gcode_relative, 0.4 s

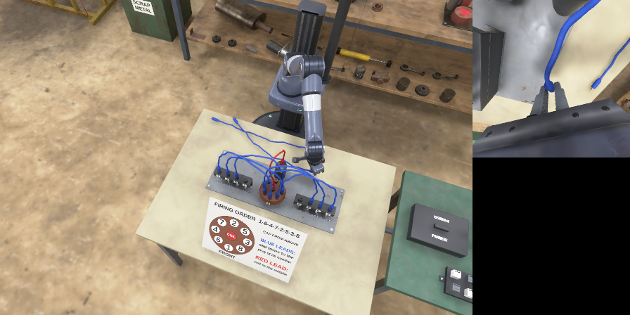R 543 257 121, -11 13 -99, -77 -64 0, 15. Base. Camera 1329 211 1529, -45 -20 -87, -37 93 -3

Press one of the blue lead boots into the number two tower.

G91 G1 X52.0 Y-23.5 Z25.3 A-9.9 B-8.6 C10.2 S0.5
